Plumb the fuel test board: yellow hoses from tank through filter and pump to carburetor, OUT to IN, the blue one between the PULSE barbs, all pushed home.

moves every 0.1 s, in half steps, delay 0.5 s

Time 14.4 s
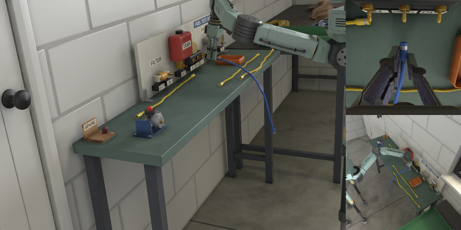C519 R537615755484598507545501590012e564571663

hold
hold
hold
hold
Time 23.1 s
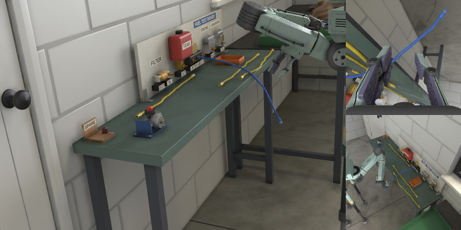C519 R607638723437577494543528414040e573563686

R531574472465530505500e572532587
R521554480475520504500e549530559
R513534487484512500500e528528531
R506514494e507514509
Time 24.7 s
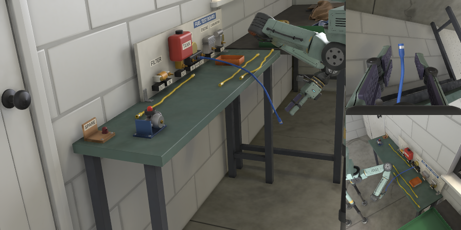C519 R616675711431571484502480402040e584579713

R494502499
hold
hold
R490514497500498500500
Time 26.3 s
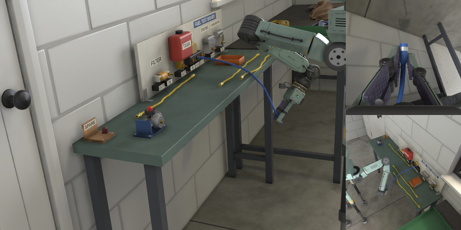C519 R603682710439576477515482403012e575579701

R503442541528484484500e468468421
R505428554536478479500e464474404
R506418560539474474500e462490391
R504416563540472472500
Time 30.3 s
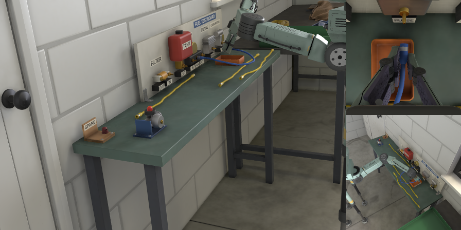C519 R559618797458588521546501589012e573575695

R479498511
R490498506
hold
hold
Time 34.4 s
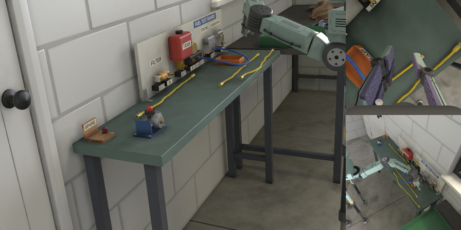C519 R592602814486595529596506527032e587571713

R557526522491538495500
R542518516495528497500
R524510510498518499500
hold
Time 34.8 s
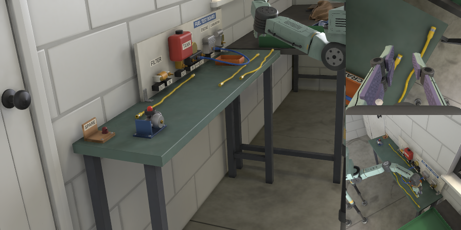C519 R608608821498597522599504488032e597575723

hold
hold
R500500500
R500504500
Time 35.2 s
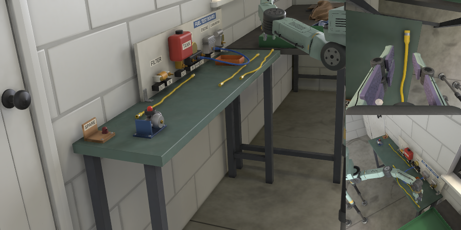C519 R619613825506599516593500463032e605578730

R502516504500498500500
R504532509498496499500
R508548514498496499500
R508558514500494500500e500524507
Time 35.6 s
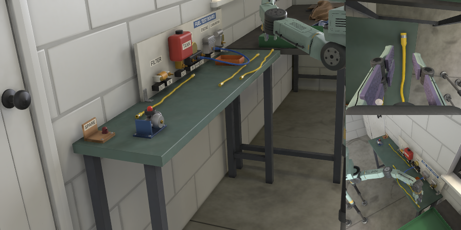C519 R619613825506599516592500462032e605578730

R506552510e494520499
R501540505
R501530503
R500524500
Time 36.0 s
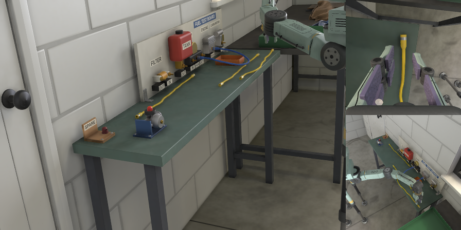C519 R620620827506599515593500463032e606582731

R500516500
R500506500
hold
R500506500501500498468
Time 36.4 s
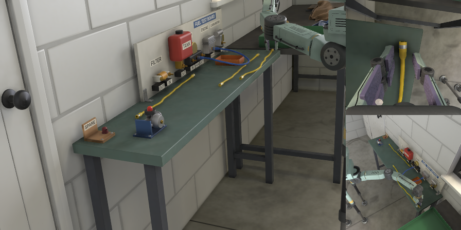C519 R621629829506599516594500465032e605586731

hold
hold
hold
hold
hold
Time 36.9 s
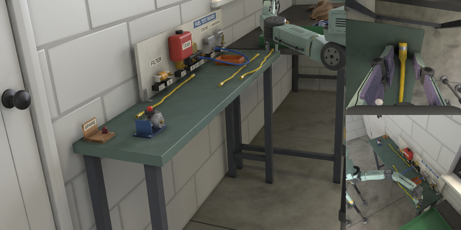C519 R621630829506599516594500465032e604587731

hold
hold
R503502499
R503488499
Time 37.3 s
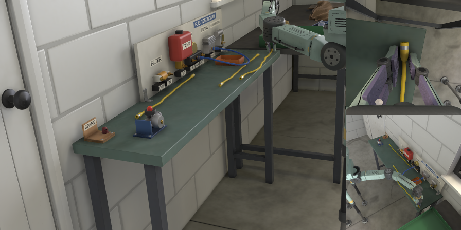C519 R621630829506598517594501465013e603587731

R501470498
R500448496
R499438495
R499448495
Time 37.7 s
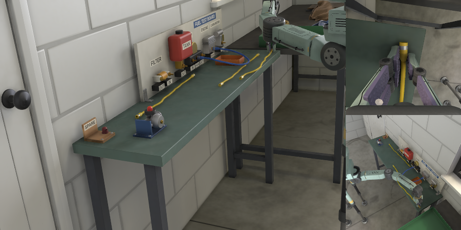C519 R621630829506598517594500465012e603587731

R499462497
R498482499
hold
R500500500
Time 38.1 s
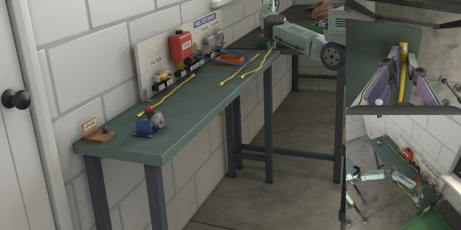C519 R621623828507598517594500465012e605583731

hold
R497500498499498502500
R482496483500490504500e475492483
R463492464501482505500e448484467
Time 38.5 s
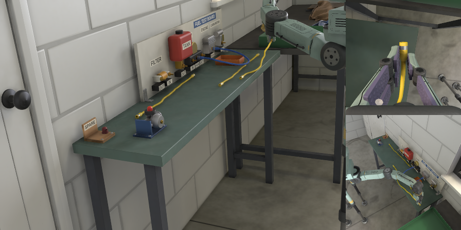C519 R621616827506598516594500465012e606580731

R440486441502472508500e424482443
R424482424501466510500e418482430
R416480415503462511500e419478421
R412480410505458512500e425478416
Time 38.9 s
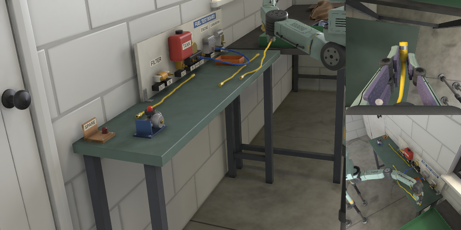C519 R619616826504599516595501468012e605579730

R410480409506456513500e434476412
R412480410506456513500e445476412
R410480409508456510500e451478410
R410480412509454505500e458482410
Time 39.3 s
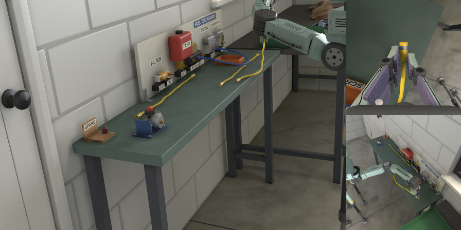C519 R604612811493598519599509491012e587575715

R412484417507450500500e467486418
R416488422508446495500e472494425
R423494431505446487500e477502440
R431500440504446481500e482508452
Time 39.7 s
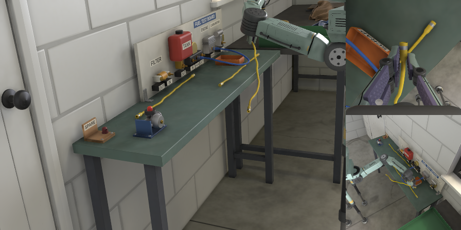C519 R585608792477595520595517525012e574570695

R434504447502446480500e486510464
R435510457500452481500e490510473
R431524475499460486500
R429538495499472490500
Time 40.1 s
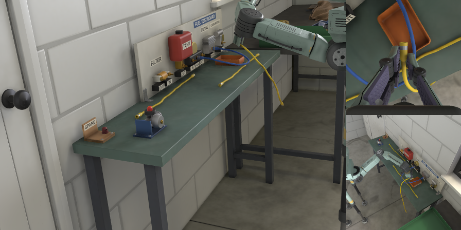C519 R568606775474595517580511559012e568569678

R439538505499482495500
R455528506499488497500
R477514503
R492506502
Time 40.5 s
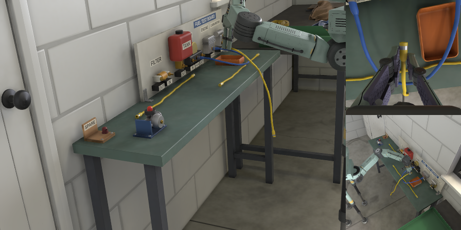C519 R553608766483598510554501584012e565572672

hold
hold
hold
hold
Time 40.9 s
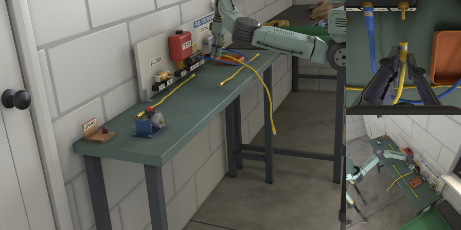C519 R543615766485599507546500589012e564576675

hold
hold
hold
hold
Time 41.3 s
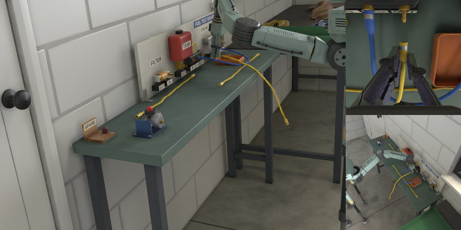C519 R543615767485599508546500589012e564576675

hold
hold
hold
hold
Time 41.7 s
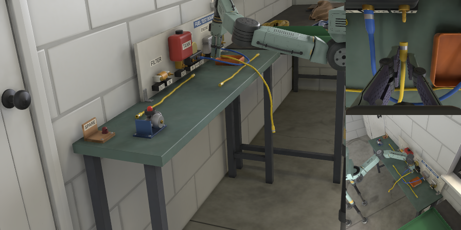C519 R543615767485599508546500589012e564576675

hold
hold
hold
hold
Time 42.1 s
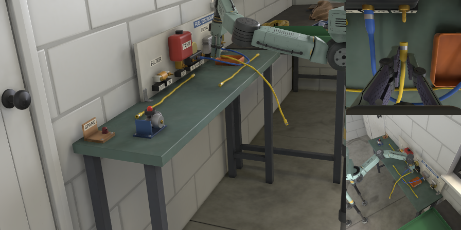C519 R543615767485599508546500589012e564576675

hold
hold
hold
hold
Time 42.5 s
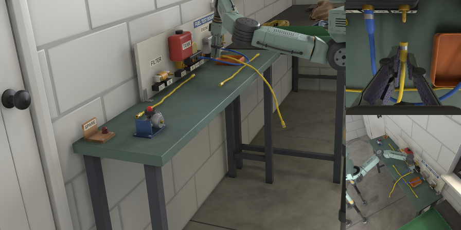C519 R543615767485599508546500589012e564576675

hold
hold
hold
hold
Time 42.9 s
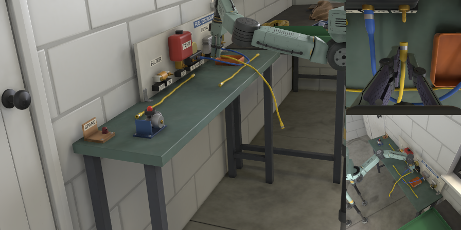C519 R543615767485599508546500589012e564576675

hold
hold
hold
hold
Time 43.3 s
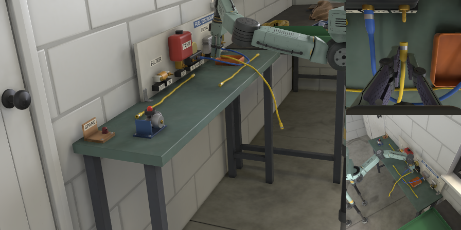C519 R543615767485599508546500589012e564576675

hold
R486500508502498501500
R469498517502498504500
R466500517
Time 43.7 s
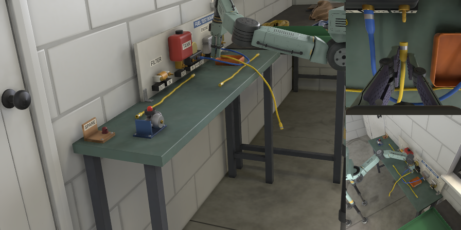C519 R543615767485599508546500589012e564576675

R475500515
R477500512
R479500511
R489500507
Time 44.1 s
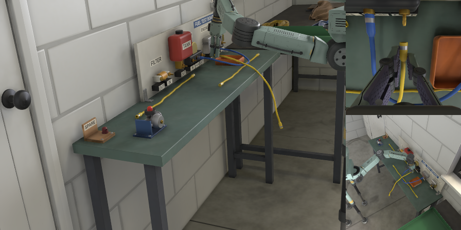C519 R540615768484598508545500589012e565576677

hold
hold
hold
R496500502
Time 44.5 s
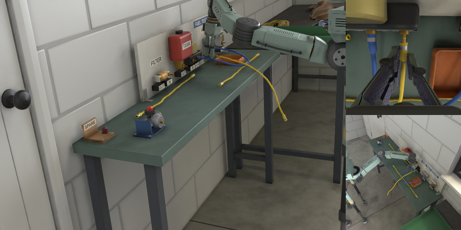C519 R535615771484598508545500589012e566577681

hold
hold
R488500505e502494504
R479500511e507496509
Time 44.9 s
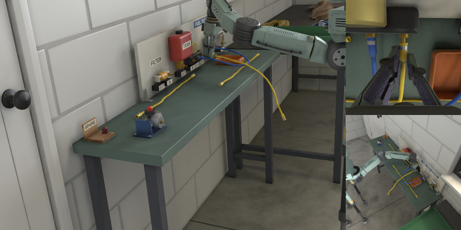C519 R535615771483598508545500589012e566577681

R474500512e507498516
R470500515504498505500e505500512
R476502513
hold
R487502506
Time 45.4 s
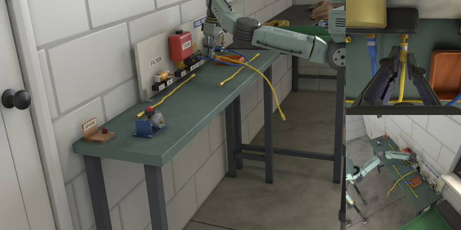C519 R534615771484598508545500589012e566577682

R493502503
R500502500
R505500496
R505500496
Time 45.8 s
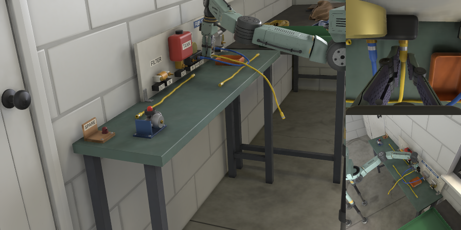C519 R533614772486599507545501589012e568577685

R505500496
hold
hold
R505500496498500499520
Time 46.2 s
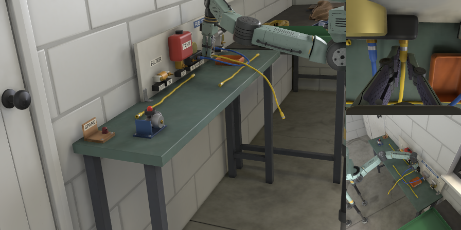C519 R533615772483598509545500590012e566577682

hold
R503500499498500499500
hold
hold
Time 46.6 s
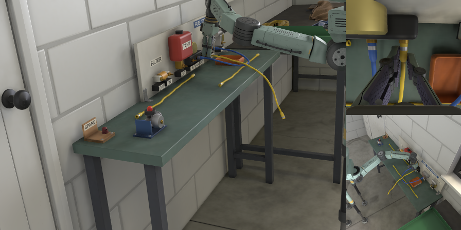C519 R533615772482598510545499589012e566577681

hold
R505486496
R511464493
R532448486500510500500
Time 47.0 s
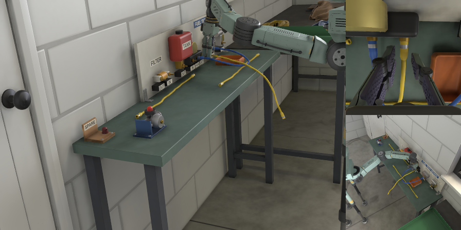C519 R533615772483598509545500589032e566577682

R558444476501526503500e498468464
R579456468500542504500e493472445
R592472466500552504500e491486441
R596486464500556504500e489498444
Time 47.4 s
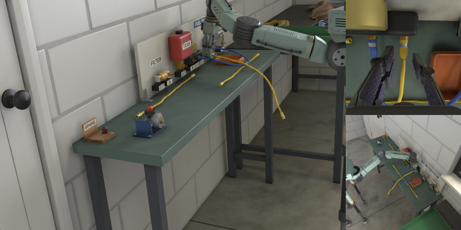C519 R535611771483598508545500589032e567575681

R596492464499556506500e490504450
R598490465499558509500e493502456
R598490465499560509500e495504462
R596490464499558509500e495504469
